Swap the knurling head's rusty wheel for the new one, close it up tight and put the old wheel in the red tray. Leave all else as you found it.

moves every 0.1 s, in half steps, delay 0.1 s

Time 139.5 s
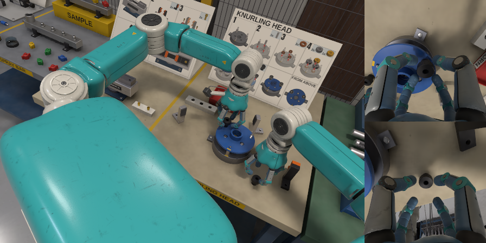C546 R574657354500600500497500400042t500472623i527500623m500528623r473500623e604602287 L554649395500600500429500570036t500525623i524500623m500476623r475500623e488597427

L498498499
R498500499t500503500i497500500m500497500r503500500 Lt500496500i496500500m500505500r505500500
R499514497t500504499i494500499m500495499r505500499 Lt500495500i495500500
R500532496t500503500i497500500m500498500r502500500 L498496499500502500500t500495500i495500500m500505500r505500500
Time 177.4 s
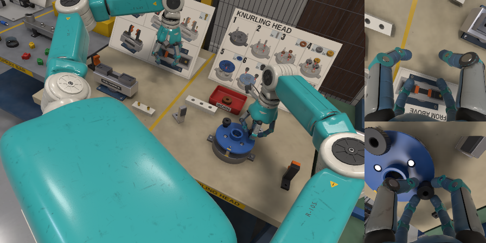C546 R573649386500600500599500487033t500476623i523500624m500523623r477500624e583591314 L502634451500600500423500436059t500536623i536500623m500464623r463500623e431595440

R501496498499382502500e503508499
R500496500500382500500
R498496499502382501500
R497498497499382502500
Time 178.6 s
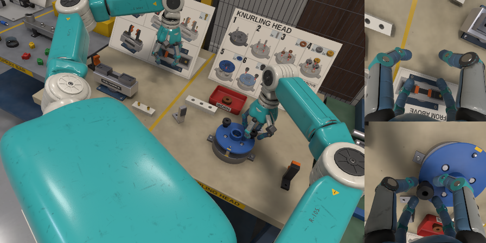C546 R573649386500600499418500557036t500476623i525500624m500525623r475500623e585597314 L502634451500600500423500436059t500536623i536500623m500464623r463500623e431596440

R499496497500382500500
R498496499500382500500
R498500499500382500500e502506501
R498496499502382501500
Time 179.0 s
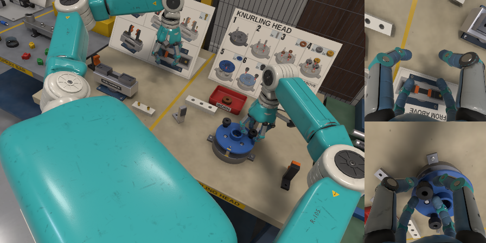C546 R573650386500600499404500471036t500476623i525500624m500525623r475500623e585599315 L502634451500600500423500436059t500536623i536500623m500464623r463500623e431595440

R498494499502382501500
R501496498500382500500e500500500 Le498500499
R500498500500382500500
R498496499500390500500
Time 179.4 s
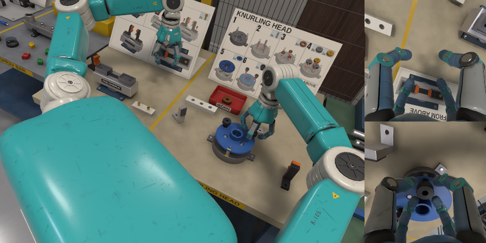C546 R573650386500600500462500407036t500476623i525500624m500525623r475500623e585599314 L502634451500600500423500436059t500536623i536500623m500464623r463500623e431595439

R499496497500430500500
R499496497
hold
R498498499500500500500
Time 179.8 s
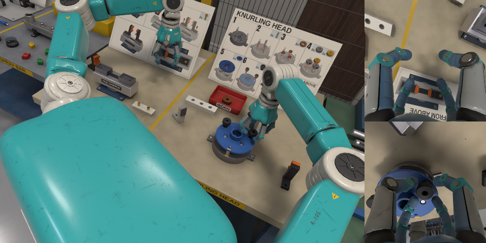C546 R573649386500600500503500400036t500476623i525500624m500525623r475500623e585600314 L502634451500600500423500436059t500536623i536500623m500464623r463500623e431595439

hold
Rt500504500i495500500m500496500r504500500
R498496499500502500500t500505500i494500499m500495500
Rm500495500r504500500
R498496499500502500500t500505500i494500500m500495500r505500500
R498498499500510500500t500505500m500495500
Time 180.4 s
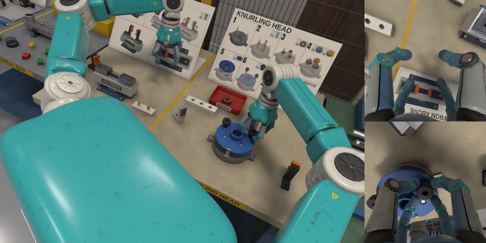C546 R573649386500600500503500400027t500480623i520500623m500520623r479500623e585600315 L502634451500600500423500436059t500536623i536500623m500464623r463500623e431595439

R499498497500550500500t500501500i498500500m500495500r505500500
R499498497500592500500t500501499i498500499m500498499r501500500e500492500 Le500502500
R499498497500612500500t500511495i483500492m500484492r515500493
R498498499501618498500t500522487i470500481m500472481r527500482
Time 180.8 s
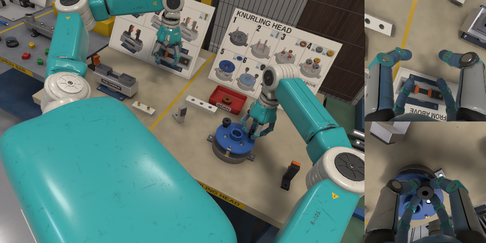C546 R573649386500600500457500410024t500481623i519500624m500518624r481500624e585599314 L502634451500600500423500436059t500536623i536500623m500464623r463500623e431595439

R498498499501618498500t500522487i470500480m500471481r529500481
R498496499500618500500t500520489i473500483m500474484r526500484e497492501
R498496499500620500500t500519489m500474484
R498496499500620500500
